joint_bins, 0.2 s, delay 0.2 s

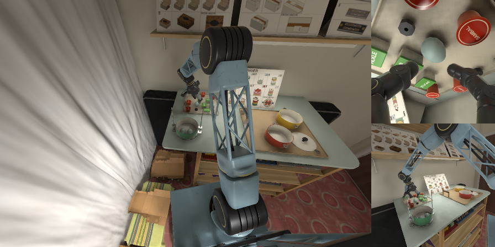R joints -2 35 3 91 -31 51 3, 816 -49 77, 14 -37 -92, 93 36 0, 44, tips 0 -35 176, 30 123 159, 0 32 178, -30 124 157. Torso joints 472. Base. Camera 18 189 697, 66 -12 -74, -18 -98 0

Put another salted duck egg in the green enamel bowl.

127 131 127 130 127 124 130 83 128 128 128 128 128 128 128 128 128 128 128 128 128 128 128 128
